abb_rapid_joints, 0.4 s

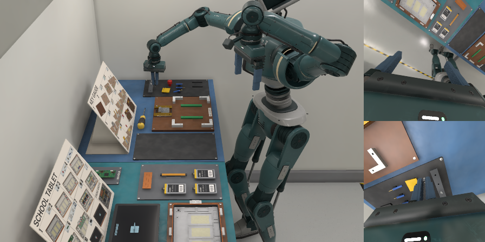R joints 69 79 -96 79 91 -64 -60, 393 -549 74, 0 0 -100, 87 -50 0, 8. L joints 160 61 -126 94 -58 115 -151, 359 379 521, 0 0 -100, 0 -100 0, 110. Torso joints 473. Base. Camera 960 1428 1109, -29 -80 -53, -94 34 0
T_ROB_R: MoveAbsJ [69.5,78.8,-95.6,79.1,90.7,-64.2,-59.8], vmax, fine, tool0;
T_ROB_R: g_MoveTo 7.7;
T_ROB_L: MoveAbsJ [159.6,61.3,-126.5,93.5,-58.2,115.2,-151.0], vmax, fine, tool0;
T_ROB_L: g_MoveTo 110.0;
Set_torso [473.2];
Set_base [0.0,0.0,0.0];

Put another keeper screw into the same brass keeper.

T_ROB_R: MoveAbsJ [72.6,79.6,-99.5,91.5,85.8,-63.7,-93.1], vmax, fine, tool0;
T_ROB_R: g_MoveTo 0.3;
T_ROB_L: MoveAbsJ [159.6,61.2,-126.4,93.4,-58.2,115.2,-151.0], vmax, fine, tool0;
Set_base [-0.1,0.0,0.0];
